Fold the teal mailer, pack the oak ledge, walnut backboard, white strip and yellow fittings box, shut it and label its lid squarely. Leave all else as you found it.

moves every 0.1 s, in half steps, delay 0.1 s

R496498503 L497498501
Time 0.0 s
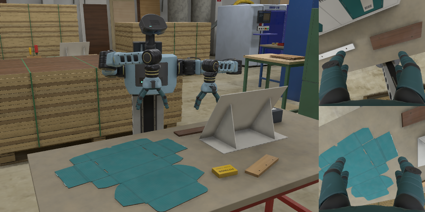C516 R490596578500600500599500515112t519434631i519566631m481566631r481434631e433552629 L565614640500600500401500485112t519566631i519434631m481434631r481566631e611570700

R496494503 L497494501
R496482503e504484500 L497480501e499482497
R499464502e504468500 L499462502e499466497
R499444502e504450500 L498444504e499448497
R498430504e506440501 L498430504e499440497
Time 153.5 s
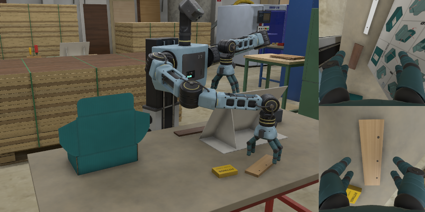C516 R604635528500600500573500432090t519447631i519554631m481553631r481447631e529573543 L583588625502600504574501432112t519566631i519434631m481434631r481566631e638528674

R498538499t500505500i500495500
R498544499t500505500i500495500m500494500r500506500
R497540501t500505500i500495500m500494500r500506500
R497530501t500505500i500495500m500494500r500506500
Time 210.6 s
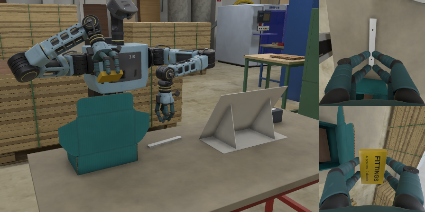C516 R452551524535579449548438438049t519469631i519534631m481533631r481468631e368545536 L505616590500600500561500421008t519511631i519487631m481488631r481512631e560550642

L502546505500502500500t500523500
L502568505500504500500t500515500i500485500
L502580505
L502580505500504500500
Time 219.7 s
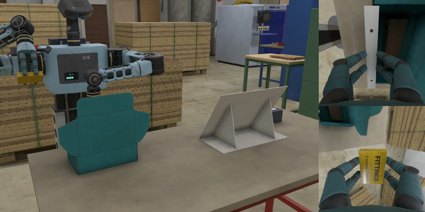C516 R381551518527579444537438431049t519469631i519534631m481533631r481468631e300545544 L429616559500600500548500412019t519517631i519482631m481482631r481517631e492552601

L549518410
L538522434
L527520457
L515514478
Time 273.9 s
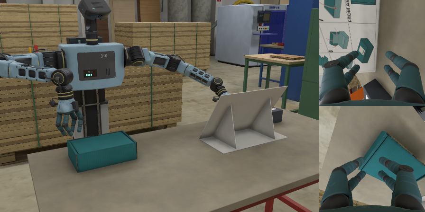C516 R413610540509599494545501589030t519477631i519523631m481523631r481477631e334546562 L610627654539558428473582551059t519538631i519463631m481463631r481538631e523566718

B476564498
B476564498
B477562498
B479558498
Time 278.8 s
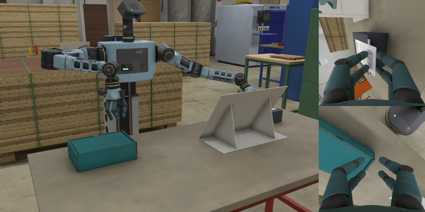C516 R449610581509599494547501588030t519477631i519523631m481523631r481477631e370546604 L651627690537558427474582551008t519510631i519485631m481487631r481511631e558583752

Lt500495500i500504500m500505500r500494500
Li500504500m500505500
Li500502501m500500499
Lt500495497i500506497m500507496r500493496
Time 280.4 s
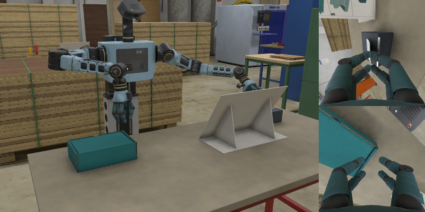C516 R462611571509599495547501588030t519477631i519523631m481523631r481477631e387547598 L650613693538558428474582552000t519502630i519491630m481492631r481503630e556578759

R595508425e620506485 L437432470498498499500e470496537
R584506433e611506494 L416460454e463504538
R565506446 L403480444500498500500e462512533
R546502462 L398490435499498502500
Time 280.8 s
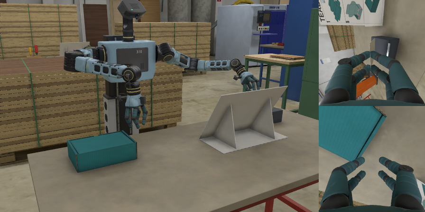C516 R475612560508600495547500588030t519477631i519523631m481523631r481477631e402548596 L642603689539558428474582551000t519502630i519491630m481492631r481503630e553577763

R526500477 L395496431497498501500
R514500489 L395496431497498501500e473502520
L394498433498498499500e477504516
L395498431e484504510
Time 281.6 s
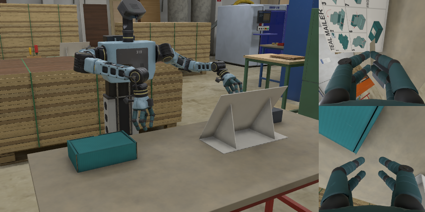C516 R482613555509599494547501588030t519477631i519523631m481523631r481477631e411549597 L609603666541558430472582550000t519502630i519491630m481492631r481503630e545579769

L396496434e536458493
L396498434500498500500e551444484
L396498434e565436471
L396500434499498502500e575432453
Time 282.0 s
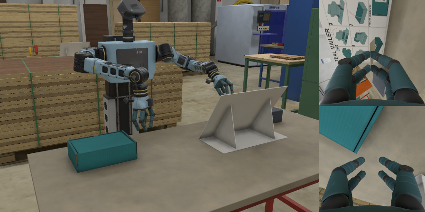C516 R482612555509599494547501588030t519477631i519523631m481523631r481477631e411549597 L593603655543558430471582550000t519502630i519491630m481492631r481503630e551572767

L396500434499498502500e584424438
L396500434499496502500e591420410
L397498432e592416384
L398500430e584418363
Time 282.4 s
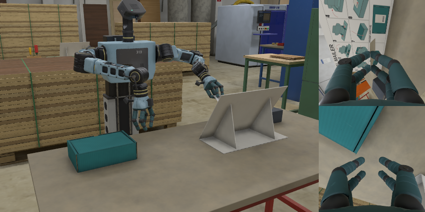C516 R482612555509599494547501588030t519477631i519523631m481523631r481477631e411549597 L577603645544558431470582549000t519502630i519491630m481492631r481503630e565560755

L398500430498498499500
L396500434e556450337
L394498435497496501500e537472332
L392498434
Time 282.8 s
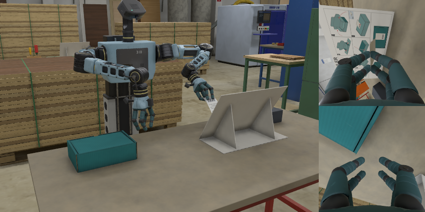C516 R482613555509599494547501588030t519477631i519523631m481523631r481477631e410549597 L561603633546557432470582549000t519502630i519491630m481492631r481503630e575550730

L394498433i500518490r500485492
L394498433499498502500
L396500434
L396500434500498500500e456500345
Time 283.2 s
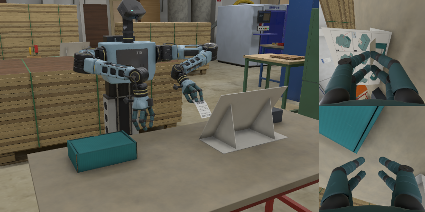C516 R482612555509599494547501588030t519477631i519523631m481523631r481477631e410550597 L545603622546557432468582547000t519502630i519491630m481492631r481503630e574549703

L396500434500498500500e444500355
L396498434500498500500
L397500437500498500500e423502376
L397498437500498500500e418504387
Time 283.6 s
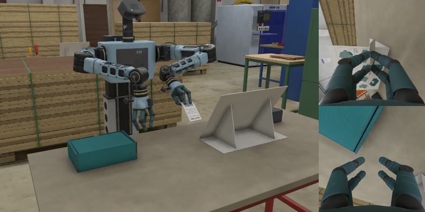C516 R482613555509599494547501588030t519477631i519523631m481523631r481477631e410549597 L529603611547557433467582547000t519502630i519491630m481492631r481503630e565549681

L397498437499498502500e415506398
L397500437499498502500e412512410
L402500436e408514422
L406500441500498500500e409514431
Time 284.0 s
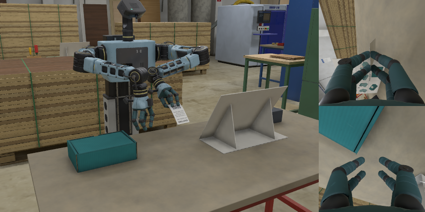C516 R482613555509599494547501588030t519477631i519523631m481523631r481477631e410549597 L512604601549558434466582547000t519502630i519491630m481492631r481503630e551550665

L420498449
L440498463498498499500
L463498476
L481498489
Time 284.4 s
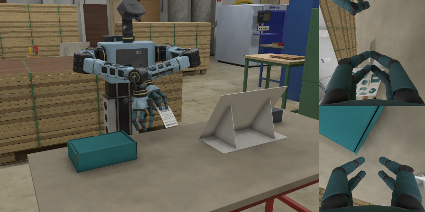C516 R481613555509599494547501588030t519477631i519523631m481523631r481477631e410549597 L500604592550558435466582546000t519502630i519491630m481492631r481503630e539552658

hold
hold
hold
hold
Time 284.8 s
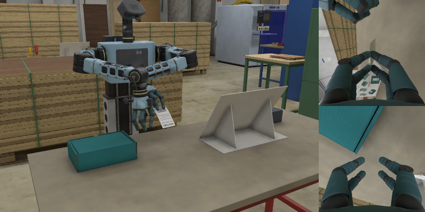C516 R482612555509599494547501588030t519477631i519523631m481523631r481477631e410549597 L498604591550557435466582546000t519502630i519491630m481492631r481503630e538552657

Lt500492496m500520489r500486493
L503500504
R503498504 L505500504
hold
hold
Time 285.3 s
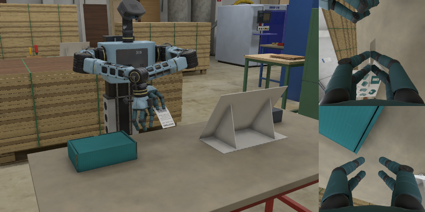C516 R482612555509599494547501588030t519477631i519523631m481523631r481477631e410549597 L499604591550557435466582546000t519502630i519491630m481493631r481504630e539552657

hold
hold
B500499500
B502492497
B504480493
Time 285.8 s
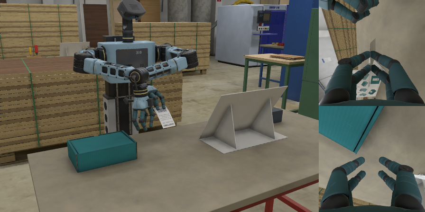C516 R481612555509599494547501588030t519477631i519523631m481523631r481477631e409549596 L498604591550557435466582546000t519502630i519491630m481493631r481504630e538553657

L496500498 B507468488
B509457484
B511448480
B512442478
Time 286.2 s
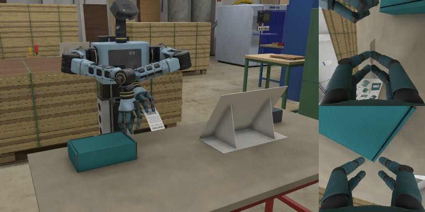C516 R465612545509599494550501587030t519477631i519523631m481523631r481477631e398549590 L483604580547557433467582547000t519502630i519491630m481493631r481504630e527553647

B513440477
B513439477
B513441478
B511446480
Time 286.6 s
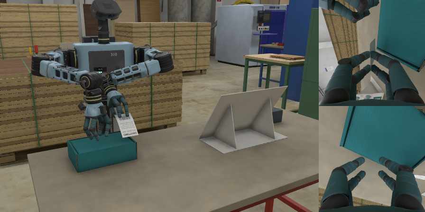C516 R429613526509599493556501583030t519477631i519523631m481523631r481477631e363549575 L450604560542557430471582549000t519502630i519491630m481493631r481504630e498553621

B510455483
R504496506 B508465487
B505476491
B502488495
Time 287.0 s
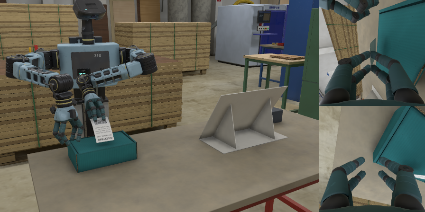C516 R410613517509599493559501580030t519477631i519523631m481523631r481477631e348549570 L433604550540557428473582550000t519502630i519491630m481493631r481504630e484552611

hold
hold
hold
hold
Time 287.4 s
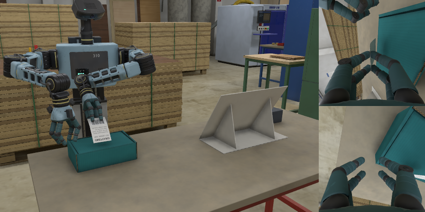C516 R409612517508599493560501580030t519477631i519523631m481523631r481477631e345549569 L432604550539557428473582550000t519502630i519491630m481493631r481504630e481552609

hold
hold
hold
hold
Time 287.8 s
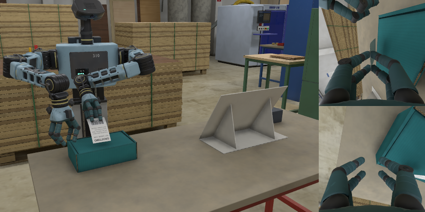C516 R408612516508599493560501580030t519477631i519523631m481523631r481477631e344549569 L431604549539557428473582550000t519502630i519491630m481493631r481504630e481553609

L499510502
L496520500500502500500
L493532501
L492538503
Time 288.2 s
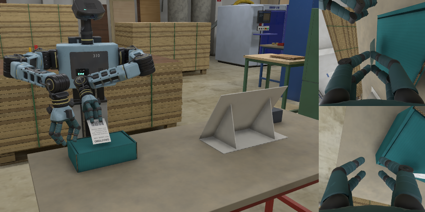C516 R408612516508599493560501580030t519477631i519523631m481523631r481477631e345549569 L430606549539557428473582551000t519502630i519491630m481493631r481504630e480554608

L492542512
R503498504 L492542518
R511500510 L490540522
R526502519 L489538524
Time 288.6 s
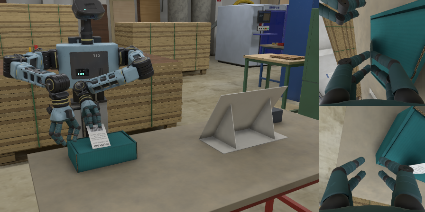C516 R409612516508599493560501580030t519477631i519523631m481523631r481477631e345549569 L429613551539557428474582551000t519502630i519491630m481493631r481504630e478558608

R549506532 L489536524e487516499
R570510544 L492534523
R590512553 L493530519
R602516561 L495526515
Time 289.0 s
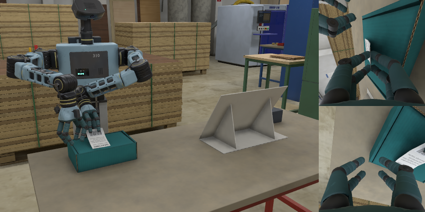C516 R418614522508599493560501580030t519477631i519523631m481523631r481477631e350550569 L427619554539557427474582551000t519502630i519491630m481493631r481504630e476561608

R606520565
R602526565e578510512
R585532555498502499500
R566536544
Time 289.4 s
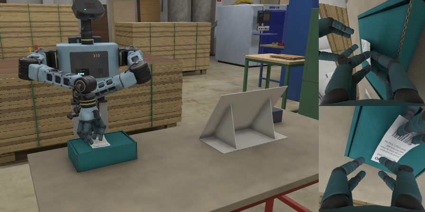C516 R434618532508599493560501580030t519477631i519523631m481523631r481477631e362552570 L427621555539557428474582551000t519502630i519491630m481493631r481504630e476562608

R540532528 Li500519489m500520488r500486493
R519530516500500500500
R506524507
R501520503
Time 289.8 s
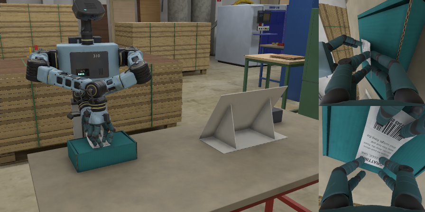C516 R440623535508599492561502580030t519477631i519523631m481523631r481477631e367554572 L427621555538557428474582551000t519502630i519491630m481493630r481504630e476562608

R500514504
hold
hold
L499500502
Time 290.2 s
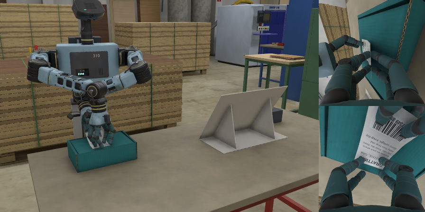C516 R440623535507599492560502580030t519477631i519523630m481523631r481477631e368555572 L427621555539557427474582551000t519502630i519491630m481493630r481504630e476562608

Ri500501501
hold
R499512502 Lt500496498i500510495m500510495r500493497
Lt500499500i500499500m500501500r500501500
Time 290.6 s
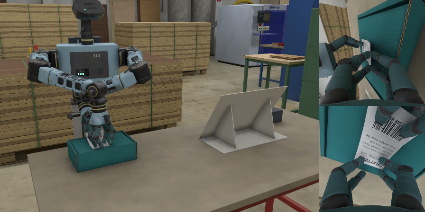C516 R440623535507599492560502580030t519476631i519522630m481523631r481477631e368555572 L427621555539557428474582551000t519503630i519491630m481493630r481504630e475562608

Rt499501501 Lt500502500i500497500m500498500r500502500
Ri500502502 Lt500504500i500495500m500496500r500504500
Lt500513500i500489501m500489500r500512500
Lt500516500i500491501m500489500r500515500
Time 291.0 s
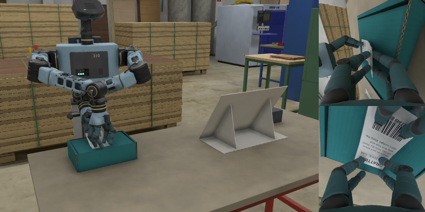C516 R440623535507599492561502580030t518477631i519522631m481523631r481477631e368555572 L427621555539557428474582551002t519506631i519488630m481490631r481507631e475562608

Lt500515499i500496501m500494500r500515500
Lt499510499r500511500
Rt500501500
Lt500499500i500503499m500503499r500496499
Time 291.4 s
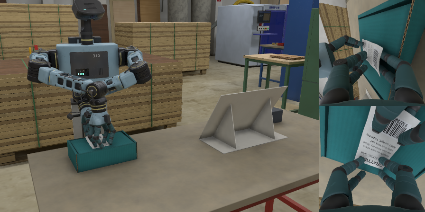C516 R440623535507599493561502580030t518477631i519522631m481523631r481477631e368555572 L427621555539557427473582550023t518522630i519482631m481482631r481522631e476562608

Ri500503501 Lt500492498i500510496m500511496r500486496
Lt500485496i500519492m500520492r500477492
Lt500484494i500521490m500521490r500476490
Lt500492497i500511495m500511495r500488495
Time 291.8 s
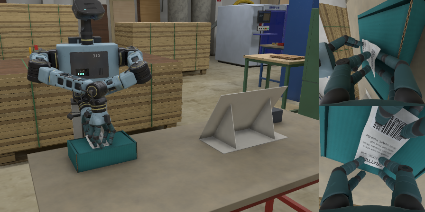C516 R440623535507599493560502580030t519477631i519522631m481523631r481477631e368555572 L427621555539557427474582550001t518511628i519494626m481494627r481508628e476562608

Rt500501500 Lt500498500i500502500m500505499r500495498
Lt500501502i500498502m500501501r500499501
Lt500503503i500496503m500498502r500502502
Lt500504502i500495502m500497501r500503501
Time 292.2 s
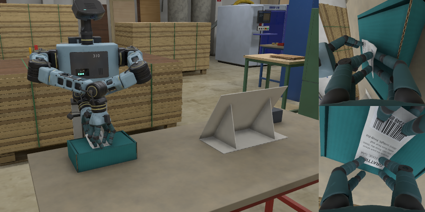C516 R440623535507599493560502580030t519477631i519522631m481523631r481477631e368555572 L427621555538557427474582551000t518511629i519494627m481494628r481508629e476562608

Ri500504502 Lt500504501i500494502m500496501r500504501
Lt500503501i500494502m500495502r499504501
Lm500495502r499503501
Lt500502501i500496502m500496502r499503501
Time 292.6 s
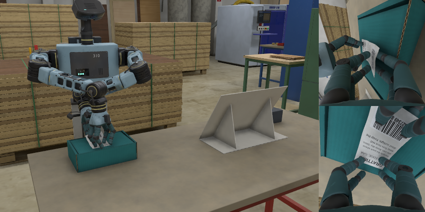C516 R440623535507599493560501580030t519477631i519522631m481523631r481477631e368555572 L427621555538557427474582551010t518514630i519489629m481490629r481512630e476562608

Rt500502501 Lm500497501
L500500500
Rt500502500 Lm500498500
Ri500504501 Li500499500
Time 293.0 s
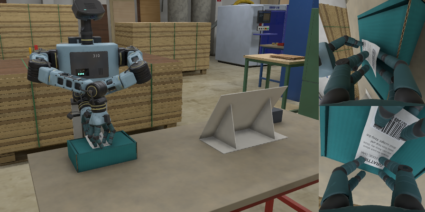C516 R440623535507599493560502580029t519477632i519523631m481523631r481477631e368555572 L427621555538557427474582551014t518516631i519486631m481487630r481514631e476562608

hold
Lt500501500i500499500
Ri500505501 Lr500501500
L500500500
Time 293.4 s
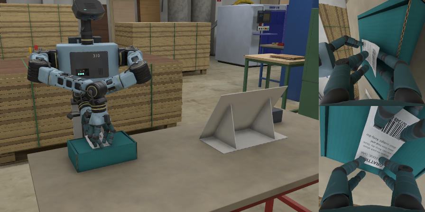C516 R440623535507599493560502580030t519477631i519523631m481523631r481477631e368555572 L427621555539557427474582551015t518516631i519485631m481486630r481515631e476562608

L496500503
L496500505
L494500508
Rt500501500 L492500512
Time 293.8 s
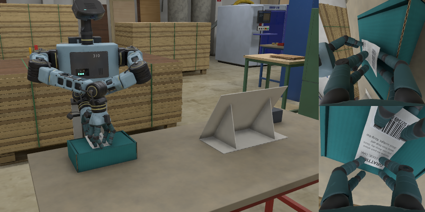C516 R440623535507599493560502580030t519477631i519523631m481523631r481477631e368555572 L426621555539557428474582550016t518517631i519485631m481486630r481516631e475563608

L491500514m500499501
Ri500504502 L490498517
Rt499500500 L489498519
L489496519
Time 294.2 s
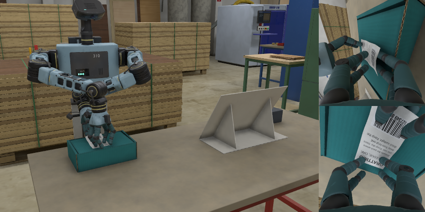C516 R440623535507600493560501580029t519479631i519524631m481523631r481477631e368555572 L426621557539557427474582550016t518517631i519485631m481485631r481516631e475563608

Rt499499500 L490498517
Rt500498501 L491498515
L490498517t500501500i500497500m500498500r500503500
Ri500502502 L495500511
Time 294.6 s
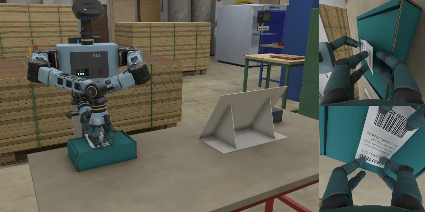C516 R440623535508599493560501580029t518479631i519524631m481523631r481477631e368555572 L424621560538557427474582551016t518517631i519484631m481484631r481516631e474564608

Rt500497501 Lt500501500m500498500
Lr500501500
L499500502
Rt501497500
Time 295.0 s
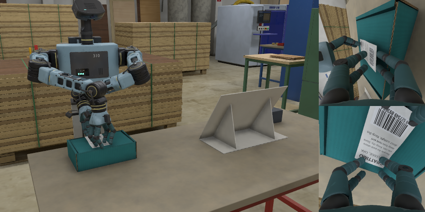C516 R440623536508599493560501580029t518478631i519524631m481523631r481477631e368555572 L424621560538557427474582551019t518518631i519482631m481482631r481518631e474564608

Ri500502501
Rt501497501
L502498505503500504500
Rt500498501 L503490512508500506500e513490501
R499508502 L514480526519500511500e537480506
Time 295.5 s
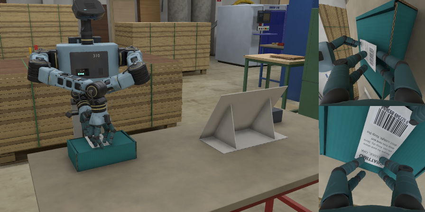C516 R440623535508599493560501580031t519477631i519524631m481523631r481477631e368555572 L424621561538558428473582551020t518518631i519482631m481482631r481518631e475564608

R499496506 L528468540532500517500
R492490523 L561460548544500523500
R481486546i500502501 L602454552555500528500
R472490560t499500500 L637450551561500531500e667460591
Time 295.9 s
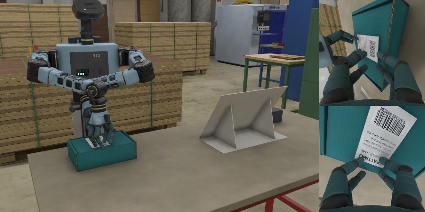C516 R440623536507599493560501580032t519476632i519524632m481523631r481477631e367554571 L427618566533570437467571562020t518518631i519482631m481482631r481518631e483561610

R474500556t500501499i500499499 L658450545559500530500
R480514539t500502499i500498499 L666452536554500530500
R488522521 L667454525550500526500
R494520508 L657458518543498522500
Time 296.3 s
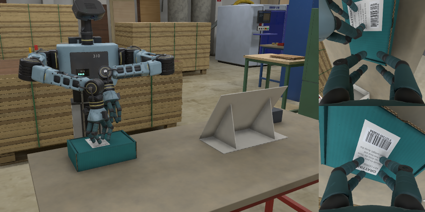C516 R436623545508599492560502580031t519476631i519524632m481523631r481477631e359553570 L453610574518592466458538582020t518518631i519482631m481482631r481518631e513554631

L635464514535498519500
R495514502 L603474511526498515500
L570482506518500508500e521488536
Ri500501501 L542490504511500505500
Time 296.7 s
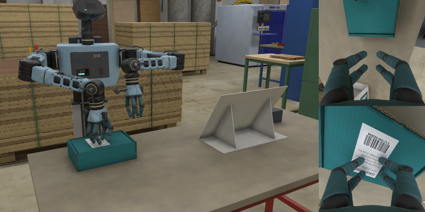C516 R436624545508599492561502580030t519476631i519522630m481523631r481477631e359553570 L474605577507598484454518587020t518518631i519482631m481482631r481518631e521552643

Rt500501501
Ri500502501
L501498498
hold
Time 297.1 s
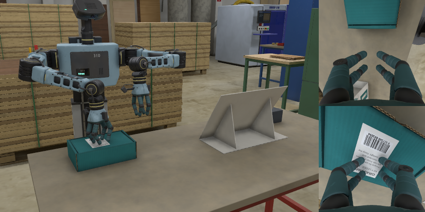C516 R436624545507599492560502580030t518477631i519523631m481523631r481477631e359553570 L478604577506599487454514588020t518518631i519482631m481482631r481518631e521552645

L498498499
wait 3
Ri500502502
L496498500
hold
hold
L496500498
hold
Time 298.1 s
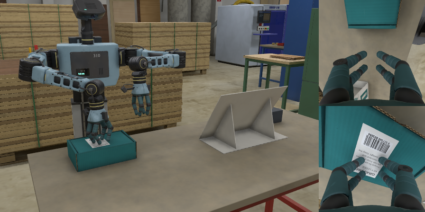C516 R436624545507599493560502580030t518477631i519522631m481523631r481477631e359553570 L478603577506599487454514588020t518518631i519482631m481482631r481518631e521551644

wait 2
R495502502i500503501
R492492507
R483488527
R474486547i500503501e465482495 L496498503501500498500
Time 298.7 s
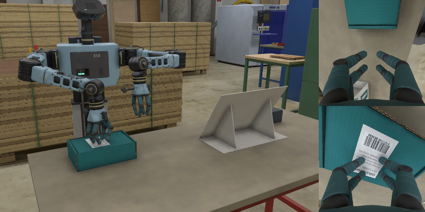C516 R435623546507599493560502580031t519477632i519524632m481523631r481477631e358553569 L478604577506599487454514588020t518518631i519482631m481482631r481518631e521552644

R472496551i500500499e465488495
R478508543i500499499e479494497
R487520523i500498499
R493522510
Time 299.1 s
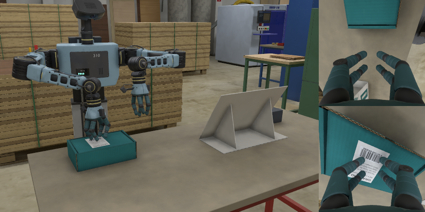C516 R431623553508599492560502580031t519477632i519524631m481523631r481477631e353551569 L478604577507599488454514588020t518518631i519482631m481482631r481518631e521551644

R496516503
hold
hold
hold
